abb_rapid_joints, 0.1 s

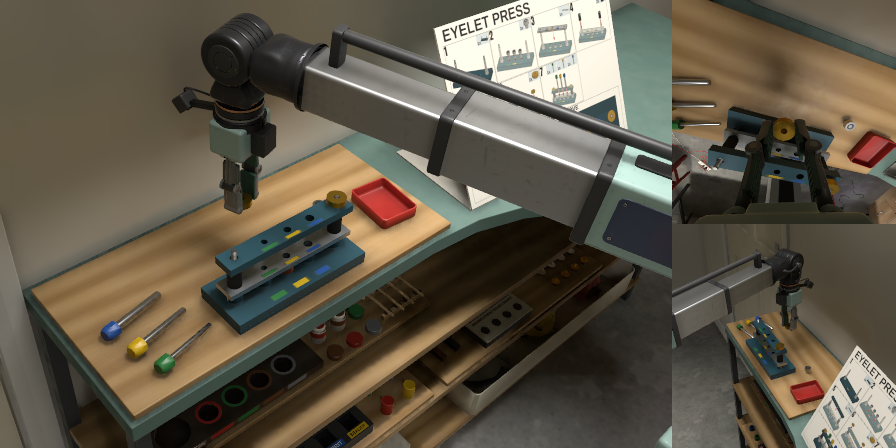R joints -21 93 151 151 0 -93 2, 758 276 125, -1 0 -100, 33 -94 0, 27. Torso joints 641. Camera 59 795 842, 53 -54 -66, -67 -74 7
MoveAbsJ [-21.3,93.1,151.3,151.3,0.0,-93.4,2.2], vmax, fine, tool0;
g_MoveTo 26.9;
Set_torso [641.2];

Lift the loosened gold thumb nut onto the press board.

MoveAbsJ [-18.8,90.9,160.3,160.3,-0.4,-91.0,11.6], vmax, fine, tool0;
g_MoveTo 18.1;
